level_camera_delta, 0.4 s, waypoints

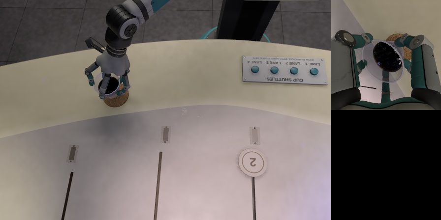R -249 746 364, -38 86 -32, 91 41 0, 80, tips 0 -54 146, 40 -13 147, 27 37 146, -27 36 147, -52 -17 146. Camera 829, -6 94 33, 100 7 0

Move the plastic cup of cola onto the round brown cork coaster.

R501505500500500500485t500503499i495501499m496496499r504496499l504501500
